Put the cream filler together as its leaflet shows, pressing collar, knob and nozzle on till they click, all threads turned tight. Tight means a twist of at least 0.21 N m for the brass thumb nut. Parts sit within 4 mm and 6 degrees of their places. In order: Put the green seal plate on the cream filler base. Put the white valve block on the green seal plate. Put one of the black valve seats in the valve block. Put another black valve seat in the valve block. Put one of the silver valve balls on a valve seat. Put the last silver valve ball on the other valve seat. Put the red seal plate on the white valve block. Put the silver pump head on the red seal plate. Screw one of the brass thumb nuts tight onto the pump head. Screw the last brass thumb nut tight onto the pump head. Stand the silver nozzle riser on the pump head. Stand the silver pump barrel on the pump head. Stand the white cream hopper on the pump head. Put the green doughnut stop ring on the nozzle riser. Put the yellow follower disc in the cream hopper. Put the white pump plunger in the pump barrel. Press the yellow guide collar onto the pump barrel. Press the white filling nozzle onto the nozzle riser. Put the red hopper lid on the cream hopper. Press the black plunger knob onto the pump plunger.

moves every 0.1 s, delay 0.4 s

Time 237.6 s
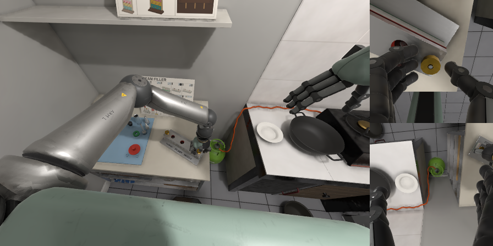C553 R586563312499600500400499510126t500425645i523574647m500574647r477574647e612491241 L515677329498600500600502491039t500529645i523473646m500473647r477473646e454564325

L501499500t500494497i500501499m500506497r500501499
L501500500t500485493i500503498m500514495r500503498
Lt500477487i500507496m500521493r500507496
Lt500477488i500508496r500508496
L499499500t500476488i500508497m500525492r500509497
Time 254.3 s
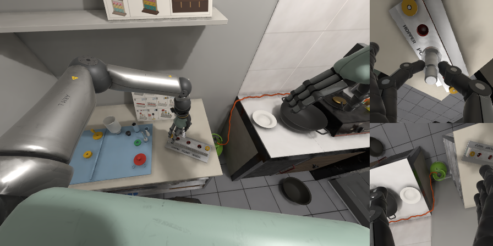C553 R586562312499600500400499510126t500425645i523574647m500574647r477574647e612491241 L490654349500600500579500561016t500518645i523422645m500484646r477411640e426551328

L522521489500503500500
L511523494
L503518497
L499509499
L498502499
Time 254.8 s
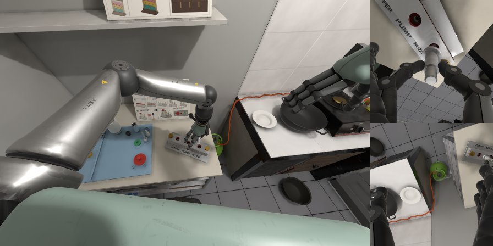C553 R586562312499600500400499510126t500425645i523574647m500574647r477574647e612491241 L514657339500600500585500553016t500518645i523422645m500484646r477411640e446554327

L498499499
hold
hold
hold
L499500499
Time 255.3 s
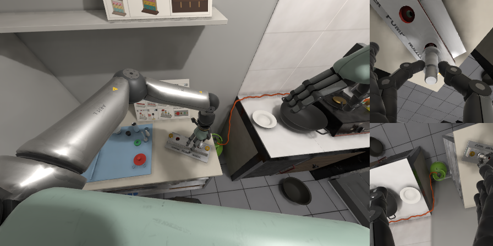C553 R586562312499600500400499510126t500425645i523574647m500574647r477574647e612491241 L516664337500600500585500552016t500518645i523422645m500484646r477411640e451560326

L498502500
L498504500
L498504500
L498504499
L498503499
L498503499
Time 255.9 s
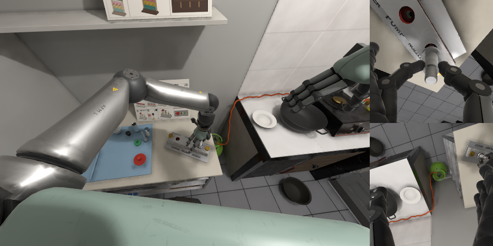C553 R586562312499600500400499510126t500425645i523574647m500574647r477574647e612491241 L516665338500600500585500552016t500518645i523422645m500484646r477411640e451560326

L499502499
L499502499
L499503499
L499504499499500499500
L499504500
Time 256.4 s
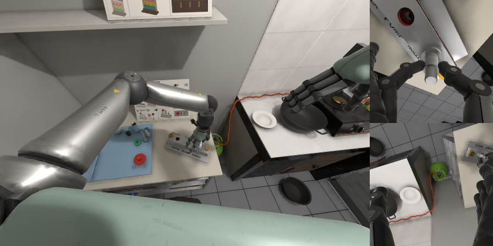C553 R586562312499600500400499510126t500425645i523574647m500574647r477574647e612491241 L515667338500600500585500552016t500518645i523422645m500484646r477411640e451561326

L498504500
L498504499
L499503499
L499499499
hold
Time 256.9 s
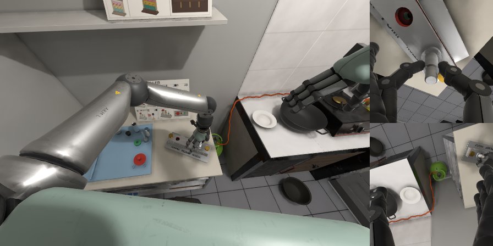C553 R586562312499600500400499510126t500425645i523574647m500574647r477574647e612491241 L515670338500600499585500552016t500518645i523422645m500484646r477411640e451563326

hold
hold
hold
hold
Lt500489496m500517493
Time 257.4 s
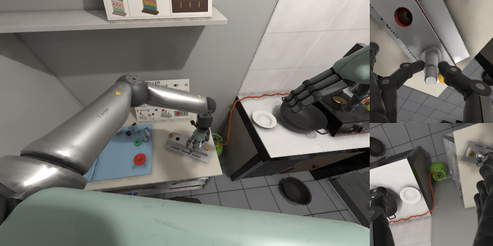C553 R586562312499600500400499510126t500425645i523574647m500574647r477574647e612491241 L515670338500600499585500552016t500517644i523422645m500484646r477411640e451564326

L498499499499500500500t500495498m500508497
Lt500501500m500500501
Lm500499500
hold
Lt500501500m500500499
Lt500502500m500499500
Lt500505500i500496498m500495500r500498498
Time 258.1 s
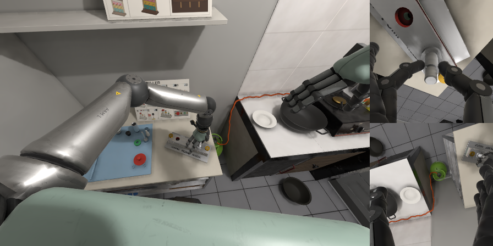C553 R586562312499600500400499510126t500425645i523574647m500574647r477574647e612491241 L515670338500600498585501552018t500518644i523422645m500483647r477411640e451564326

Lt500505500i500487493m500495500r500493495
Li500483490r500492494
Li500484490r500491493
Li500489492
Li500493494r500493494
Li500496496r500496497
Li500497497r500496496
hold
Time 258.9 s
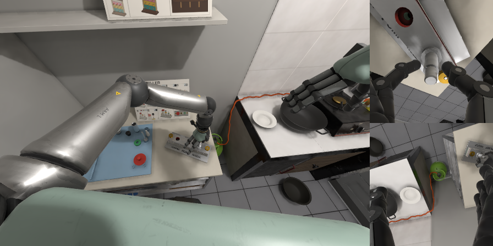C553 R586562312499600500400499510126t500425645i523574647m500574647r477574647e612491241 L515670338500600498585501552030t500524645i523406636m500477646r477404635e451564326

Lr500498498
L499493499
L499484499
L497473500
L493464501
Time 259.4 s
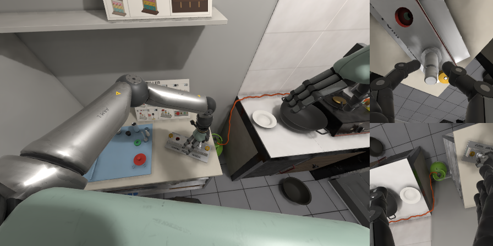C553 R586562312499600500400499510126t500425645i523574647m500574647r477574647e612491241 L515670338500600498585501552031t500525645i523398629m500477646r477399630e451564326

Re499500504 L483463504500499500500e483474504
L471468509500498500500t500501500m500499500e475470503
L461479513500497500500t500505500m500496500e469476502
L455493514500497500500t500508500m500492500e464488501
L451500515500497500500t500509500m500492500
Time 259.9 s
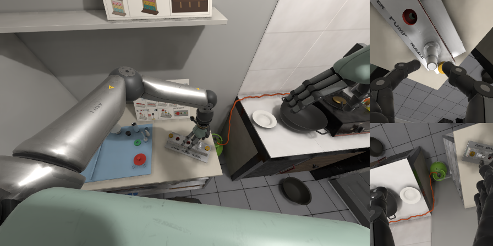C553 R586562312499600500400499510126t500425645i523574647m500574647r477574647e612491241 L514659338500600498585501552031t500525645i523398629m500477646r477397629e447557327

L450503516500497500500m500494500
L450503516500497500500
L451503515500497500500
L451503515500496500500
L451503516500496500500
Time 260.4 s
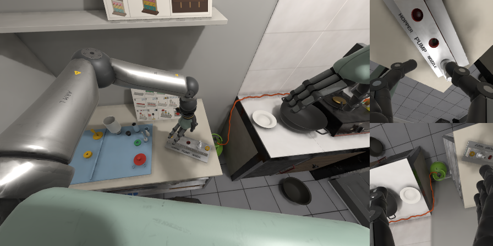C553 R586562312499600500400499510126t500425645i523574647m500574647r477574647e612491241 L496651345500600499583500556041t500530645i523398629m500471647r477397629e429547328

L451503516500497500500
L450503516500497501500
L450504516500497501500
L451503516500496500500e477499490
L451503516501496500500e479499490
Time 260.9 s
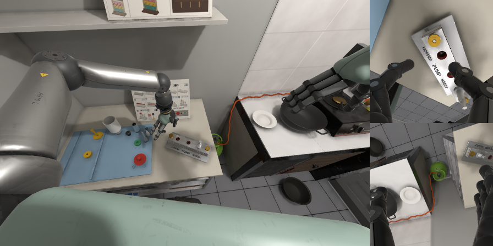C553 R587562312499600500400499510126t500425645i523574647m500574647r477574647e612491241 L467653355501600499579500562050t500535645i523398629m500467647r477397629e408547324

L451503516501497500500e483501491
L451504515500497500500e485502492
L452503516500497500500
L452503516501496500500
L454503515501497501500e491510495
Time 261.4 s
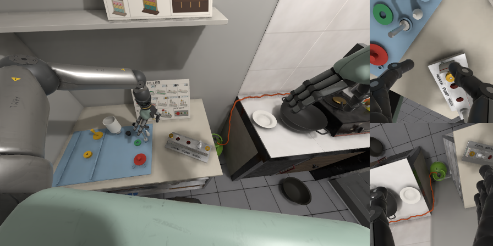C553 R587562312499600500400499510126t500425645i523574647m500574647r477574647e613491241 L439655364501600499575500567050t500535645i523398629m500467647r477397629e394547318

L458507513500497501500e496514499
L469513509
L481517506501499500500
L492518502
L499511500
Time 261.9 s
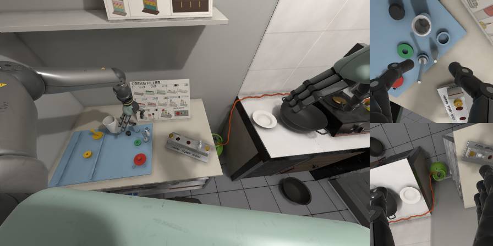C553 R587562312499600500400499510126t500425645i523574647m500574647r477574647e612491241 L413657374500600499570500571050t500535645i523398629m500467647r477397629e386549313

hold
hold
hold
hold
hold
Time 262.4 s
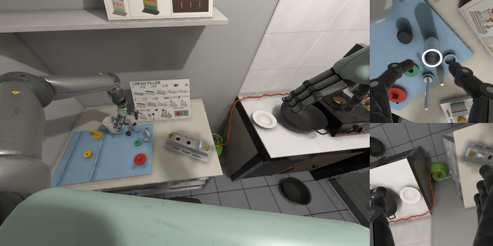C553 R587562312499600500400499510126t500425645i523574647m500574647r477574647e613491241 L403666377501600499569500572050t500535645i523398629m500467647r477397629e387555314

hold
L501499499
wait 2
L500505498
L501512498500499500500
L501517498
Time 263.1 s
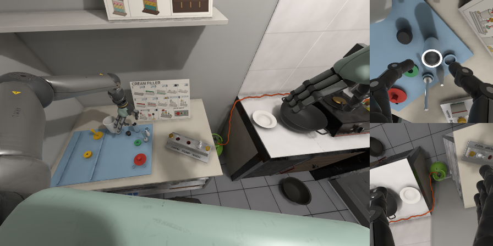C553 R587562312499600500400499510126t500425645i523574647m500574647r477574647e613491241 L403666377500600500569500572050t500535645i523398629m500467647r477397629e387555314

L501519499t500499500m500502500
L501517499t500495500m500505500
L500511499t500492500m500508500
L500505498t500489500m500510500
L500501498t500494500m500504500
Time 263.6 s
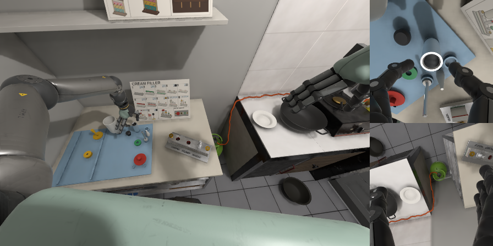C553 R587562312499600500400499510126t500425645i523574647m500574647r477574647e613491241 L404670377500600499568500573050t500535645i523398629m500467647r477397629e388558315

Lt500496499i500501501m500507498r500502501
Lt500492497i500503503m500515495r500506505
Lt500486496i500506505m500523492r500506505
Lt500486495i500506505r500506505
Lt500485495i500506505r500506505
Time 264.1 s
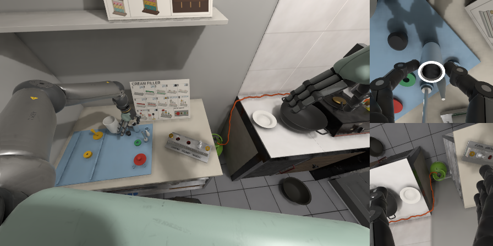C553 R587562312499600500400499510126t500425645i523574647m500574647r477574647e613491241 L404676376500600499568500573033t500526645i523398629m500475647r477397629e390562315

Li500506505r500507505
L500497499i500507505r500507504
L500490499i500507504m500521492r500507504
L501481498i500507504r500507504
L507470496i500507504r500507504
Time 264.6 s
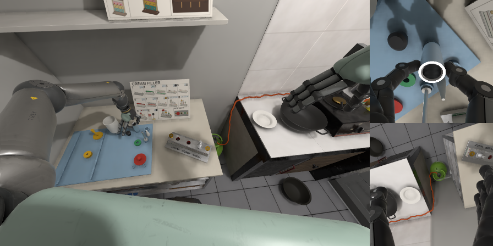C553 R587562312499600500400499510126t500425645i523574647m500574647r477574647e613491241 L404676376500600499568500573030t500525644i523404635m500478646r477405635e390562315

L515463494i500507504r500507504
L526466489i500506503r500506503
L536475486
L545483484i500503501
L548492482
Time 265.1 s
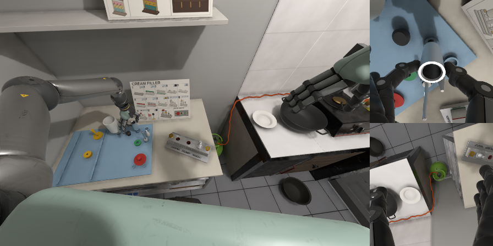C553 R587562312500600500400499510126t500425645i523574647m500574647r477574647e613491241 L405669376500600500568500573030t500525644i523414641m500478646r477416642e388557314

Re498499503 L549495482e517497510
L549495482
L548495482500500500500
L549496481
L549496482
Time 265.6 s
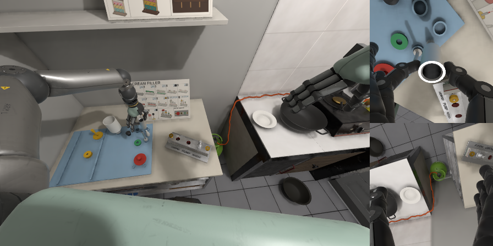C553 R587562312499600500400499510126t500425645i523574647m500574647r477574647e613491241 L423657370500600500568500573030t500525644i523421644m500478646r477422645e388551315

L547495482
L549495482500501500500
L548496482
L549496482500500500500e537499511
L549495482
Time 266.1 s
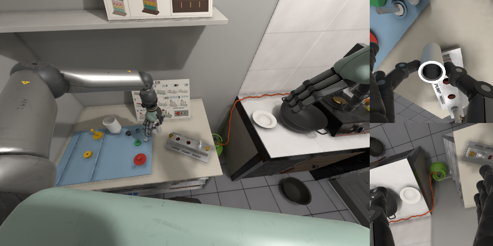C553 R587562312499600500400499510126t500425645i523574647m500574647r477574647e612491241 L452655360500600500568500573030t500525644i523422645m500478646r477422645e399551321

L547495483
L546497483e540497506
L538503485e539495503
L528509489
L515514493
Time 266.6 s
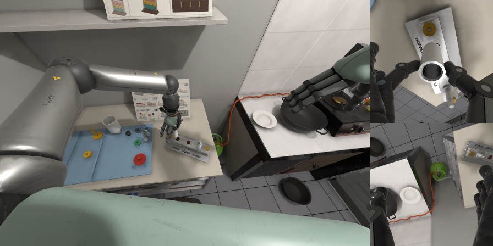C553 R586562312499600500400499510126t500425645i523574647m500574647r477574647e612491241 L479653351500600500569500573030t500525644i523422645m500478646r477422645e417551326

L504515498
L499510499
hold
L499498499501500500500
L499498499
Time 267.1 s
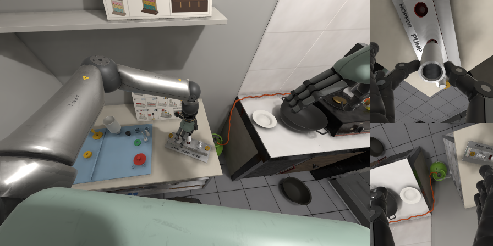C553 R586562312499600500400499510126t500425645i523574647m500574647r477574647e611491241 L498656344499600500569501573029t500525644i523422645m500478646r477422645e433552328

hold
hold
hold
L497499499
L497499499
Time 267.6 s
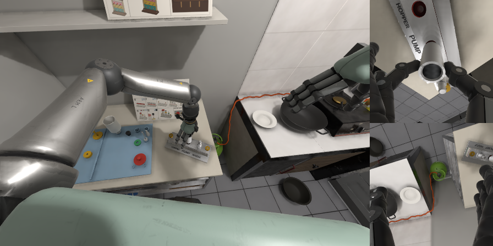C553 R586562312499600500400499510126t500425645i523574647m500574647r477574647e612491241 L498659344500600500569500573029t500525644i523422645m500478646r477422645e435554328

hold
hold
L499499499
L499501499
L499503499
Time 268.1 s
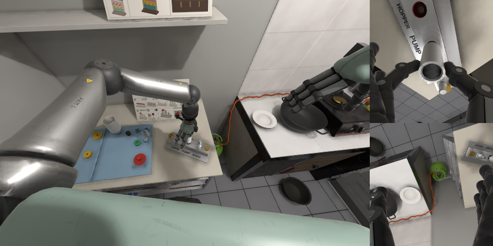C553 R586562312499600500400499510126t500425645i523574647m500574647r477574647e612491241 L498659344500600500569500573029t500525644i523422645m500478646r477422645e434554328

L499504498
L499504498
L499503499
L499502499
L499502499
L499503499
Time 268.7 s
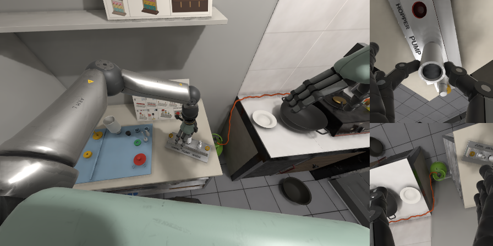C553 R586562312499600500400499510126t500425645i523574647m500574647r477574647e612491241 L498661344500600500569500573029t500525644i523422645m500478646r477422645e434554328

L499503499
L498503499499500499500
L498504500
L498504500499500500500
L499504499
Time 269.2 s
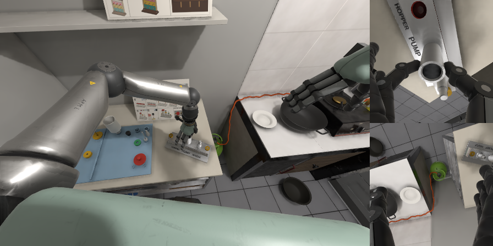C553 R586562312499600500400499510126t500425645i523574647m500574647r477574647e612491241 L498663344500600500569500573029t500525644i523422645m500478646r477422645e435556328

L499503499
L499502499
L499499499
hold
hold
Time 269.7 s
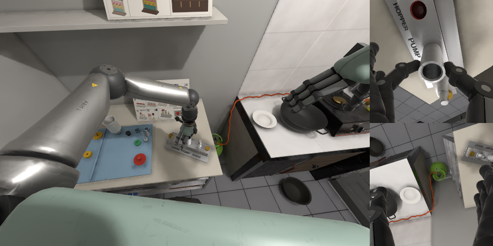C553 R586562312499600500400499510126t500425645i523574647m500574647r477574647e612491241 L498666344500600499569501573029t500525644i523422645m500478646r477422645e435558328

hold
hold
hold
Lt500488497i500501500m500515495r500501500
Lt500500503i500502501m500504502r500502501
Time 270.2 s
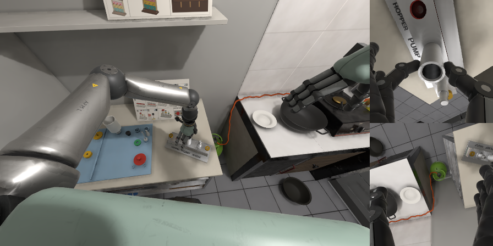C553 R586562312499600500400499510126t500425645i523574647m500574647r477574647e612491241 L498665344500600499569501573029t500525644i523422645m500478646r477422645e435558328

Lt500524507i500503501m500483505r500502501
Lt500544502i500503501m500463503r500503501
Lt500545498i500503501m500461500r500503501
Lt500530495m500471497
Lt500516496m500483497
Lt500508497m500487497
Lt500505498m500492498
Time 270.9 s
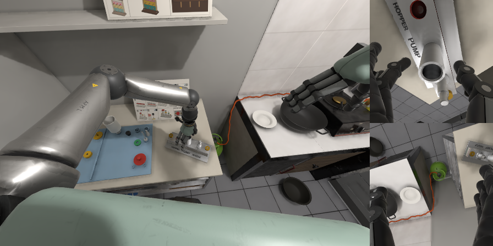C553 R586562312499600500400499510126t500425645i523574647m500574647r477574647e612491241 L498666345500600499569501573065t500544650i523425646m500462651r477424646e435558328

L495499500t500499499i500504500m500501498r500504500
L486498502t500495499i500508500m500507499r500507500
L474496504t500491499i500510500m500510499r500509500
L462494507t500490500i500510500m500510500r500510500
L452492510t500491500i500510500m500510500r500510500
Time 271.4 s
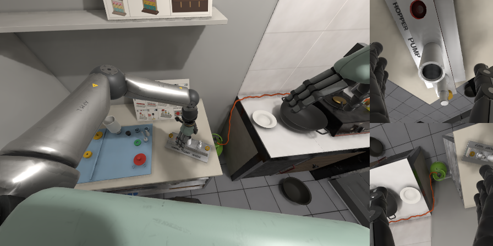C553 R586562312499600500400499510126t500425645i523574647m500574647r477574647e612491241 L498666344500600499569501573126t500574646i523426646m500427647r477426646e435558328

L448492510t500492500i500505500m500505500r500510500
L448492510t500493500i500505500m500505500r500505500
L447492511i500501500m500501500r500499500
L448492510t500501500i500504500m500504500r500502500
L448492510500500500500t500504499i500501500m500501500r500501500e466489487
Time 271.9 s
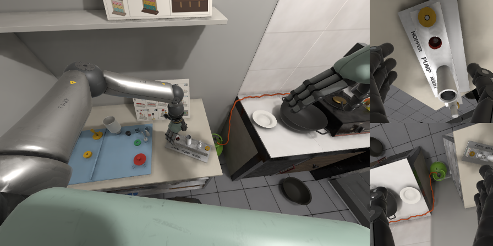C553 R586562312499600500400499510126t500425645i523574647m500574647r477574647e612491241 L482663348500600499569501573104t500563645i523440647m500441647r477440647e421555327

L448492510t500500499i500503500m500502500r500503500
L448493510i500501500r500501500
L448493511t500492500i500505500m500504500r500504500
L448492511t500498500i500501500m500501500r500501500
L447491511501500500500t500498500i500501500m500501500r500501500
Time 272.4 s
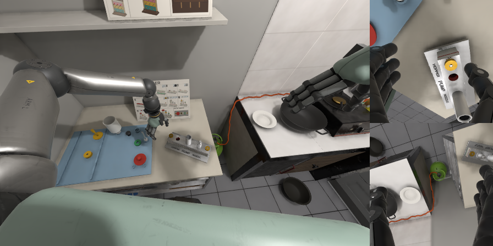C553 R587563312499600500400499510126t500425645i523574647m500574647r477574647e612492241 L451660355500600499569501573096t500560645i523445646m500446647r477445647e399551321

L448492510i500499500m500499500r500499500
L448492510
L448492511
L448492511
L449492510
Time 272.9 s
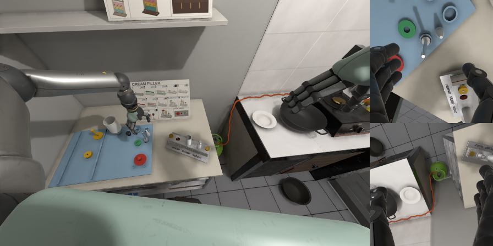C553 R587563312499600500400499510126t500425645i523574647m500574647r477574647e613492241 L422656361501600500569500573090t500555645i523448646m500448647r477447647e383547311

L449492510
L448492511
L451492510e500506500
L458494508e501508502
L468499506e504508505
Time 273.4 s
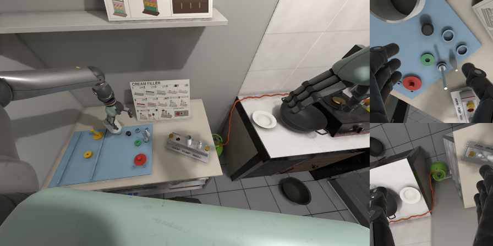C553 R587563312499600500400499510126t500425645i523574647m500574647r477574647e613492241 L393652367501600500569500572090t500555645i523448646m500448647r477447647e375546304

L482506503e505509506
L493509501e506508506
L499504500
hold
hold
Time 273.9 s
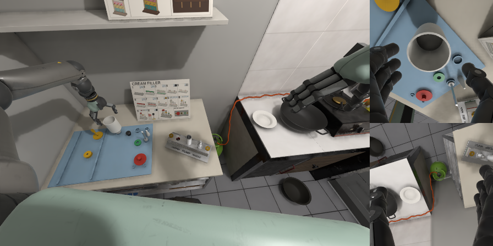C553 R587562312500600501400500510126t500425645i523574647m500574647r477574647e613491241 L372649372501600500569500573090t500555645i523448646m500448647r477447647e374548303

hold
hold
L501499499
L503499499
L504498498
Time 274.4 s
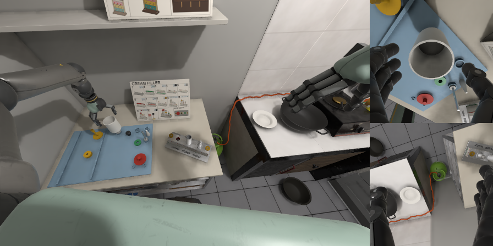C553 R587562312500600500400499510126t500425645i523574647m500574647r477574647e613491241 L370652373500600500569500573090t500555645i523448646m500448647r477447647e375550304

L502498498
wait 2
L501500499
L500506498
L500512498
L500517498
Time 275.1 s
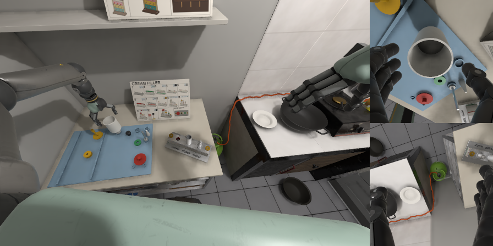C553 R587562312500600500400499510126t500425645i523574647m500574647r477574647e613491241 L370651372500600500569500573090t500555645i523448646m500448647r477447647e374550304

L500519498501500500500t500498500i500502500m500502500r500501500
L500517498t500494500i500506500m500505500r500505500
L500513498t500491500i500509500m500509500r500508500
L501506499t500489500i500511500m500511500r500511500
Li500505500m500505500r500510500
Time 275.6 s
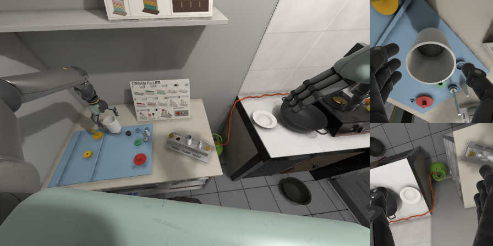C553 R587562312500600500400499510126t500425645i523574647m500574647r477574647e613491241 L370656372500600500569500573090t500555645i523448646m500448647r477447647e375552305

L501499499t500494500i500505500m500505500r500505500
Lt500505500i500501500m500501500r500499500
Lt500500501i500503500m500504500r500501500
Lt500494500i500505500m500507500r500504500
Lt500489500i500506500m500508500r500506500
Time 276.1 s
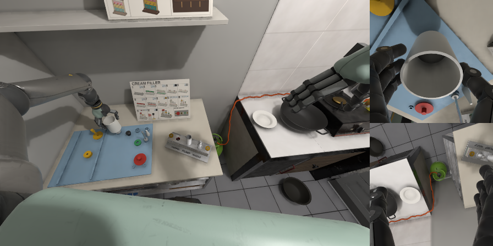C553 R587562312500600500400499510126t500425645i523574647m500574647r477574647e613491241 L370663372500600500569500573072t500546645i523458646m500456647r477458647e376556305

hold
L501497498t500487498i500507499m500512499r500508499
L501489498m500513499
L500479499
L500466499t500487499
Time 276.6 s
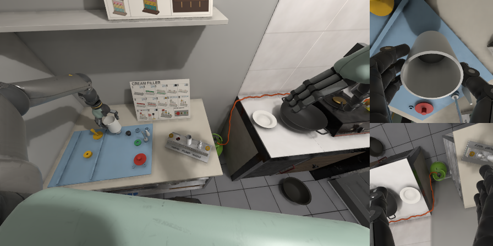C553 R587562312500600500400499510126t500425645i523574647m500574647r477574647e613491241 L370663372500600500569500573071t500545645i523463646m500457647r477461647e376556305

L501457498
L502452498
L505454497
L517457496
L529465494
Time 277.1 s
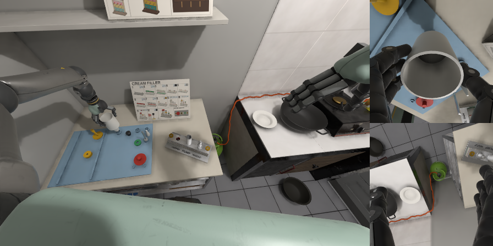C553 R587562312500600500400500510126t500425645i523574647m500574647r477574647e613491241 L370652372500600501569499573070t500545645i523464646m500458647r477462647e374551303

L541477492
L550490489
L553499488e507497507
L555503488e512493511
L554504488e515491513
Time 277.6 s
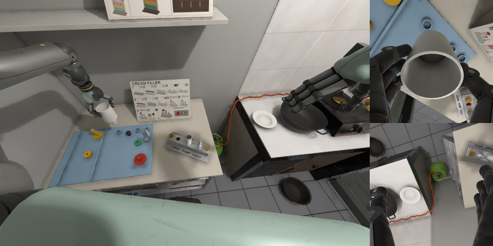C553 R587562312500600500400500510126t500425645i523574647m500574647r477574647e613491241 L379631370500600501569499573070t500545645i523464646m500458647r477462647e371541299

L554504488e517495515
L555504488e519499517
L555504488e522501519
L554503489e525501520
L554504489500500500500
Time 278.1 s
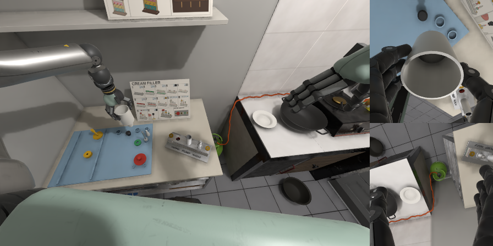C553 R587562312500600500400500510126t500425645i523574647m500574647r477574647e613491241 L408631365500600500569500573070t500545645i523464646m500458647r477462647e374537302

L554504489
L553504488
L555503488e537495519
L553504488e541492518
L554503489e543497517
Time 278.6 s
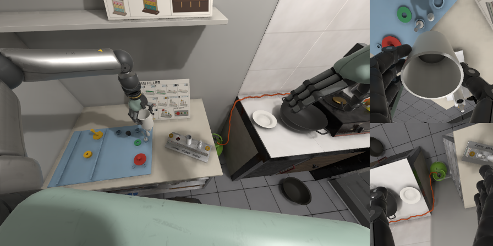C553 R587562312500600500400500510126t500425645i523574647m500574647r477574647e612491241 L438634359499600500569500573070t500545645i523464646m500458647r477462647e386537311

L551505489e542504515
L544509490
L533514492
L519517495
L505516498
